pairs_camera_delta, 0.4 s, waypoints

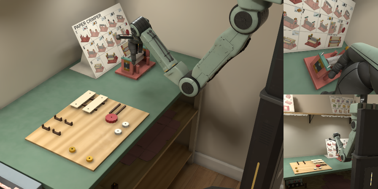R -43 -180 1974, -3 83 56, -8 -56 82, 20, tips 20 29 148, 20 83 150, 8 53 90, -13 48 79. Base. Camera 1099, 3 -83 -55

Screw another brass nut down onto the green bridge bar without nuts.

position x=-59 y=+73 z=-113 rotation rx=-0.4 ry=-6.9 rz=-4.9 grip=-1 thumb thumb_x=+0 thumb_y=+0 thumb_z=+0 index index_x=+0 index_y=+0 index_z=+0 middle middle_x=+0 middle_y=+0 middle_z=+0 ring ring_x=+0 ring_y=+0 ring_z=+0 | base forward=+0 left=+0 turn_left=+0.0
